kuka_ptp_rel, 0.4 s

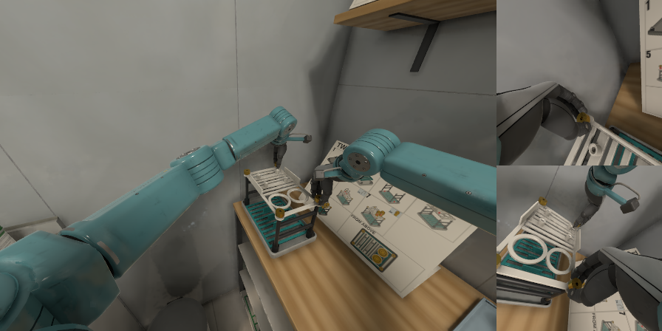R joints 109 2 -90 67 75 -62 37, 620 87 186, 0 0 -100, 84 54 0, 16, tips 14 30 124, 24 61 125, 7 62 125. L joints 98 20 -63 47 40 -82 50, 747 279 187, -1 1 -100, -87 -48 0, 16, tips 16 -31 124, 24 -62 126, 6 -63 125. Torso joints 209. Base. Head 34 29. Camera 186 50 508, 73 48 -49, 55 -83 0

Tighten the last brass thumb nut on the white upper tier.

R: PTP_REL {A1 2.51, A2 -10.71, A3 -3.36, A4 -7.79, A5 -8.12, A6 -18.30, A7 36.53}
R: GRIP(1.1)
R: SET_thumb({thumb_x 0.2, thumb_y -1.8, thumb_z 0.7})
L: PTP_REL {A1 -1.95, A2 4.30, A3 7.74, A4 -2.80, A5 18.68, A6 9.78, A7 -44.57}
L: GRIP(1.4)
L: SET_middle({middle_x -0.3, middle_y 1.0, middle_z -0.2})
